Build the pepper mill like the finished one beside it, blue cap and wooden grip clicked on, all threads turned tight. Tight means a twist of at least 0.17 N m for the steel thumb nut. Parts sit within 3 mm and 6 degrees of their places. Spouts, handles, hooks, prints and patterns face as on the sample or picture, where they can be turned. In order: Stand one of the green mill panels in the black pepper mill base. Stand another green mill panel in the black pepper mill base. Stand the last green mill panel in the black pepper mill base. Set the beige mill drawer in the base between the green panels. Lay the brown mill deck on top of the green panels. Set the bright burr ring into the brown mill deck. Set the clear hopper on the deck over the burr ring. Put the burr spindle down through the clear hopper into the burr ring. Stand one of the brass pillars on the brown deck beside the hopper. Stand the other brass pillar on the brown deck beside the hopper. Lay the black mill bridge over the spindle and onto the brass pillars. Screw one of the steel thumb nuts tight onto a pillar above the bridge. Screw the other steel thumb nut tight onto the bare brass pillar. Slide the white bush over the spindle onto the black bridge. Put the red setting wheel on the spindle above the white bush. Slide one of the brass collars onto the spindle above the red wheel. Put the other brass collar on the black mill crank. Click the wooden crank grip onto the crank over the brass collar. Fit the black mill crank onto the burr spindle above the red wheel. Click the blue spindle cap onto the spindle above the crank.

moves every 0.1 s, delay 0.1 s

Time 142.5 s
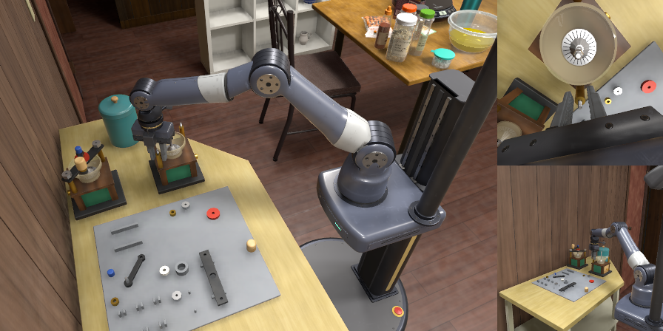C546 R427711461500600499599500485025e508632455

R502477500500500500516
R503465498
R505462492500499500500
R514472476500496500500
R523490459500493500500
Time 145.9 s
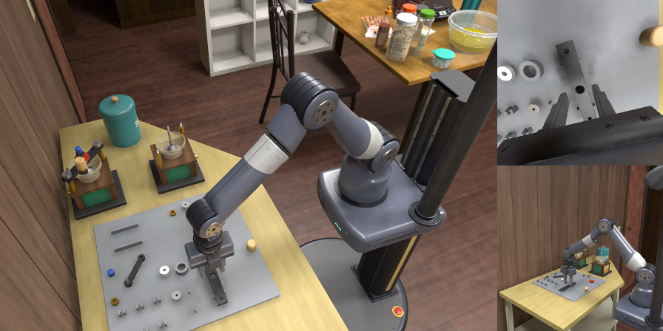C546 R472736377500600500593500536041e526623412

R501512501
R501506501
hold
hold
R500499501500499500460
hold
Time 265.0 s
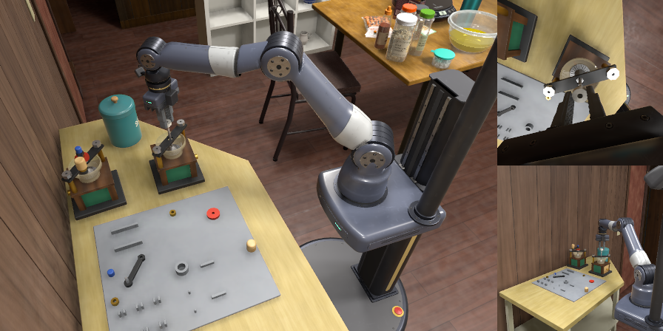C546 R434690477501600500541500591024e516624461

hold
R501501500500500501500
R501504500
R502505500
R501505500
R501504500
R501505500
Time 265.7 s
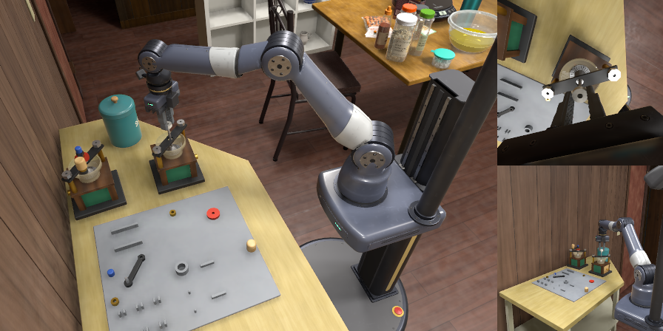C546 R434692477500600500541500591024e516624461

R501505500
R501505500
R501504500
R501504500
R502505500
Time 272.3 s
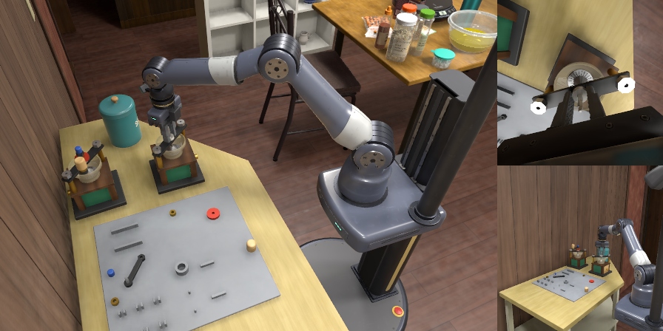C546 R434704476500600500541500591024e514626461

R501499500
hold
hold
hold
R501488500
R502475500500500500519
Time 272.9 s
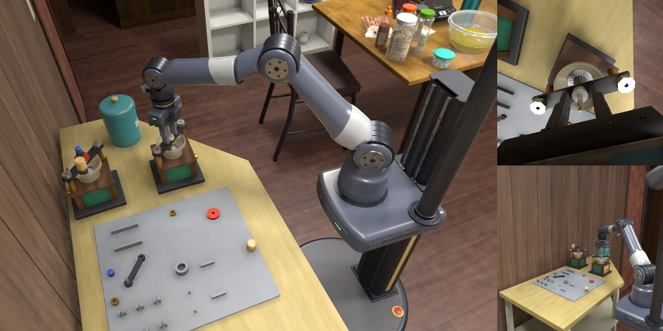C546 R434703476500600500541500591035e515625461

R503461498
R507456493500498500500
R517472479500494500500
R527494465500491500500
R531515459500489500500
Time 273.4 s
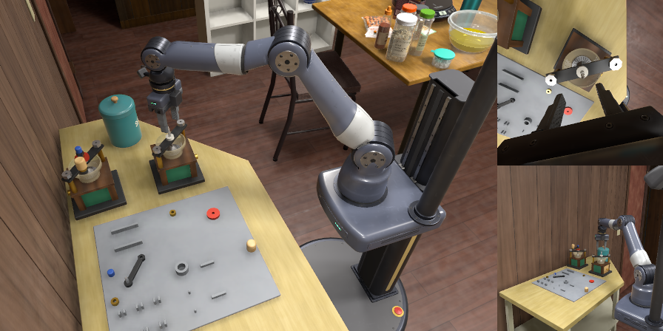C546 R440688468500600500534500594054e523617456

R531528460500489500500
R530533462500490500500
R530533462500490500500
R529532462500490500500
R529533462499490500500
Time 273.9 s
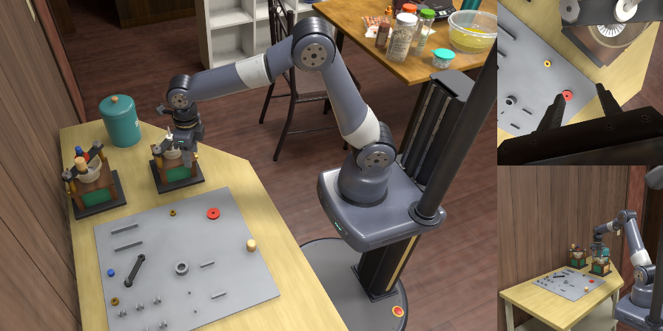C546 R458707445500600500512500599054e532609448

R528537464499490500500
R526540468500491500500
R519542476500493500500
R513543484500496500500
R507536492499498500500
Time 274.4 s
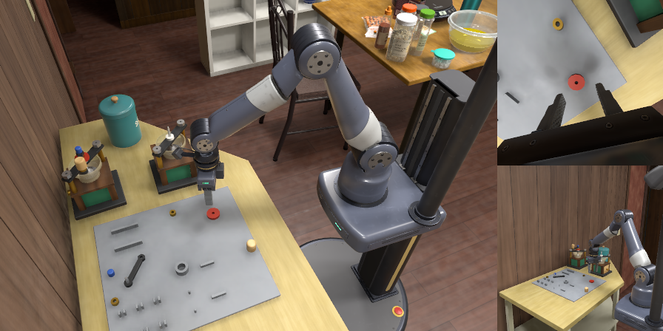C546 R468727432500600500500500600054e529612441

R502524497499499500500
R501512500
hold
hold
hold
hold
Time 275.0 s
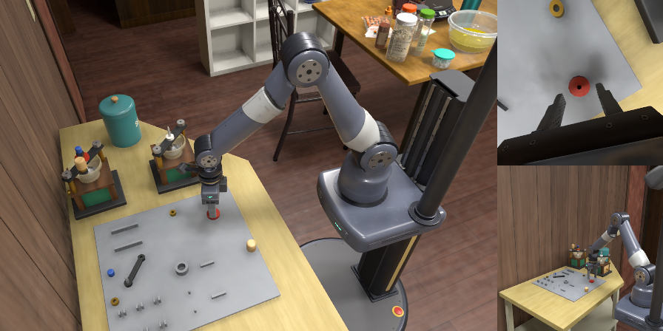C546 R469734431500600500499500600054e526614440

hold
R500499501
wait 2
R501500501
hold
R501501501
R500509500
R499517499
R499517499
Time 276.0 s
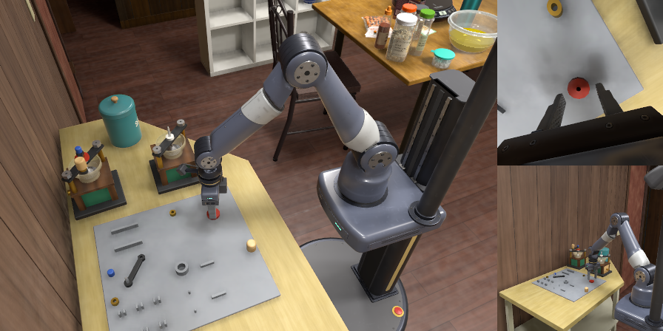C546 R468738431500600500499500600054e523616440

R501512500
R501506500
R501502500
hold
R501499501500500500460
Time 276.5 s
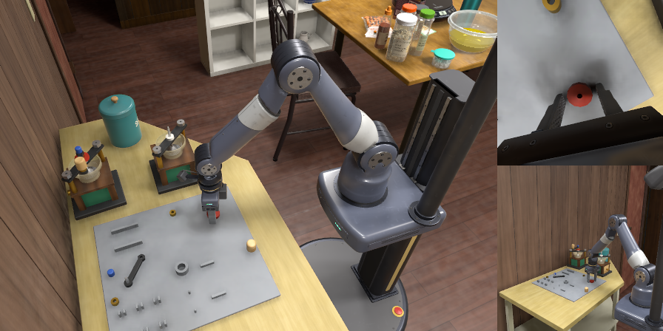C546 R468742431500600500499500600054e521618439

R501499501500500500460
R501499500500500500460
R501500500500500500460
R500500500500500500490
R500500501500500500490
R500500501500500500490
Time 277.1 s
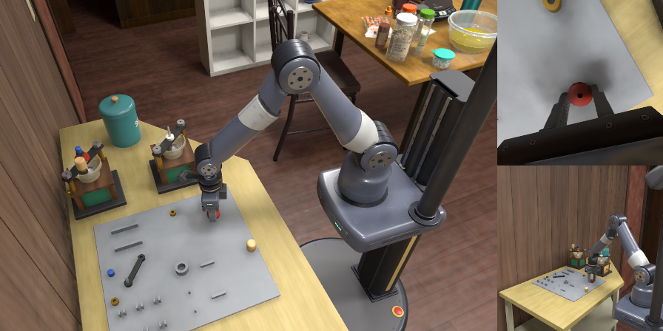C546 R468742431500600500499500600038e521618439

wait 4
R501489501
R500476502
R497462505
R493453510500501500500
R487448518500502500500
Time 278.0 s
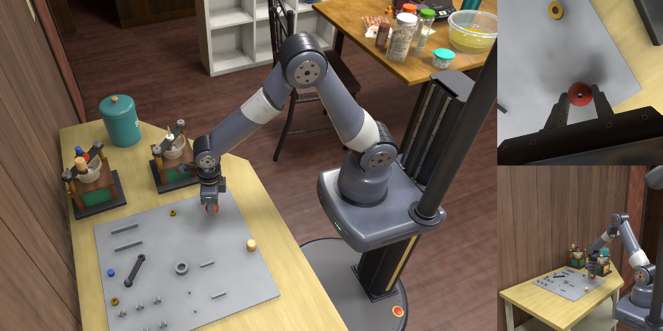C546 R467730432500600500499500600038e529612441

R481449526500503500500
R476453532500503500500
R472457537500504500500
R469462540501504500500
R468467541501504500500
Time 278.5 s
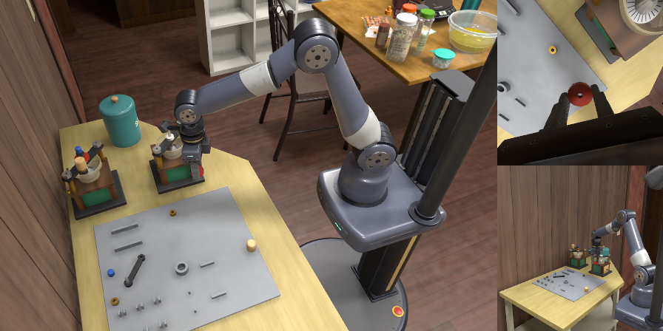C546 R455704448500600499506501600038e530611449

R466468543500504500500
R467469544500505500500
R469471542500505500500
R471475538500504500500
R477485529501503501500
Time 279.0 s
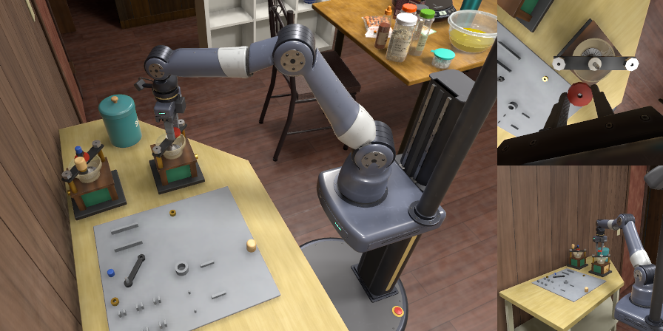C546 R437688470501600499514501599038e518622459

R485493519501502501500
R493497509
hold
hold
hold
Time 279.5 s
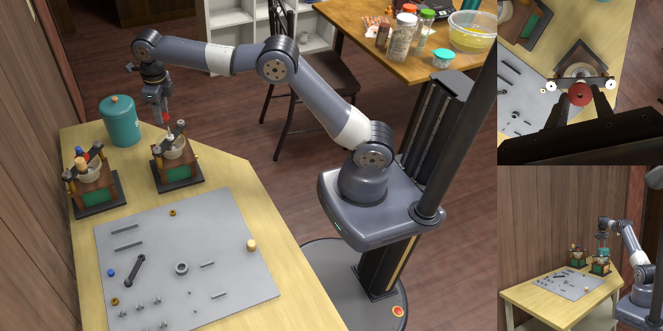C546 R431685477500600500516500599038e514627461

hold
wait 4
R507505498
R512512497
R510514498
R505513500
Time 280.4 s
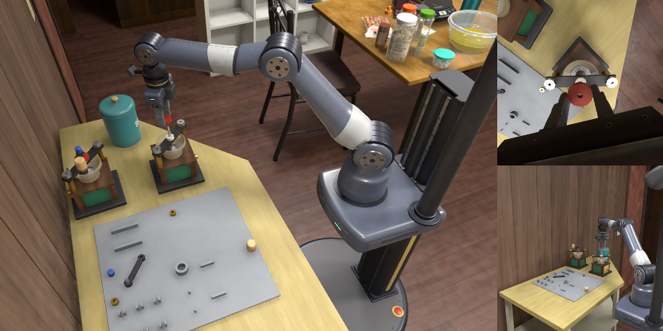C546 R434688476500600500516500599038e516623461

R502508500
hold
hold
hold
R501501500
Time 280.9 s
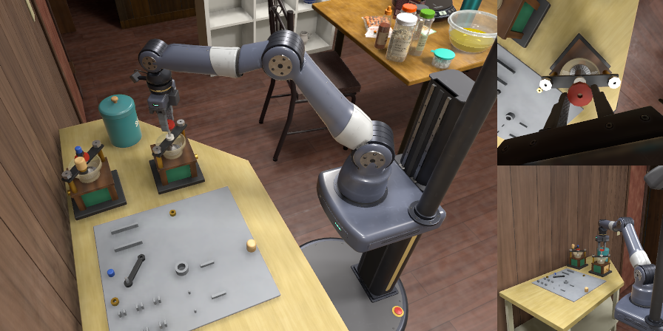C546 R434691476500600500516500599038e516623461

R501503500499500500500
R501505500
R501505501
R501504501
R501504500
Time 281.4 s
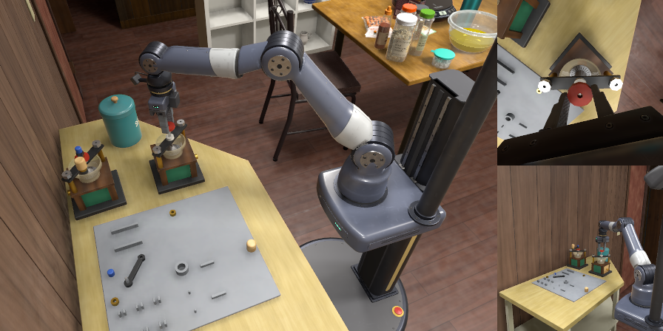C546 R434694477500600499516501599038e516624461

R501505500
R501505500
R502505500
R502504500
R501504500
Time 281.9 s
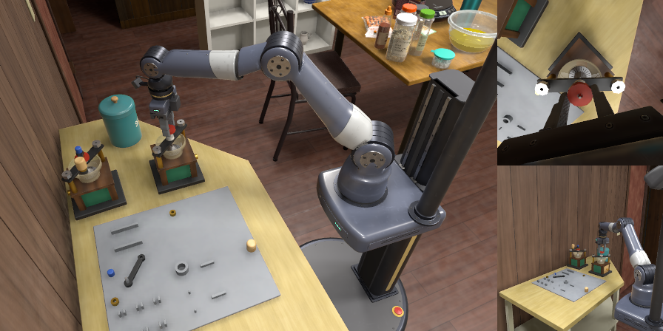C546 R434697477500600499516501599038e516624461

R501504500
R501505500
R501499500
hold
hold
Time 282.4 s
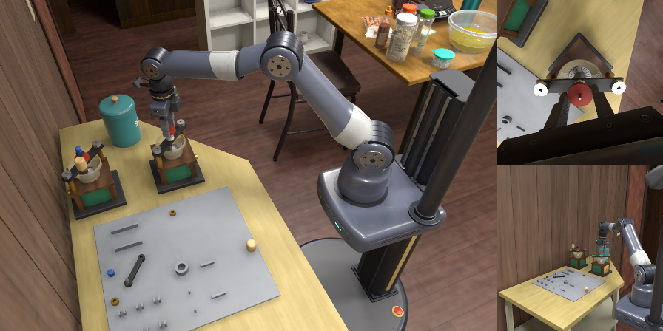C546 R434697477500600499516501599038e516624461

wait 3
R500501499
R499502499501500500500
R499501499
hold
hold
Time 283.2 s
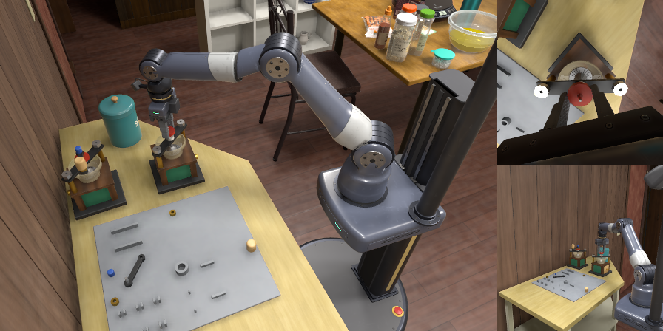C546 R433698476500600500516500599038e515625461

R502499499
R503499499
R504499500
R503499501
R502500502
R501500501
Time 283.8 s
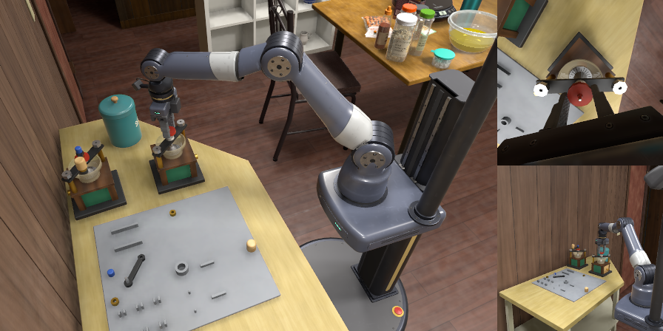C546 R434698476500600500516500599038e516624461

R500500500
hold
hold
hold
R501500500
R501502500
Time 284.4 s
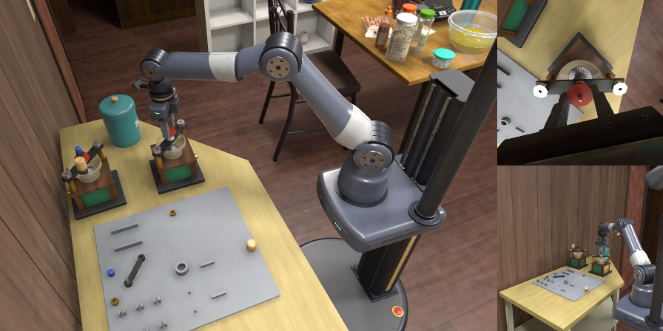C546 R434698476500600500516500599038e515625461

R501503501500500501500
R501504501
R501503500
R501504500
R501504500
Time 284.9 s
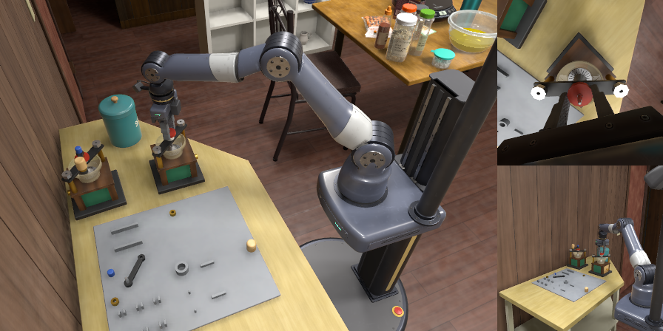C546 R434700477499600500516500599038e515625461

R501504500
hold
hold
R501500500
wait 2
R501500500500500500512
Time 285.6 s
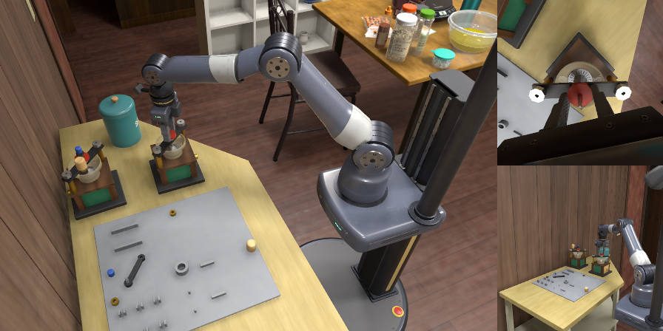C546 R434702477499600500516500599038e515625461

hold
hold
hold
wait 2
R502487500
R502474499500500500483
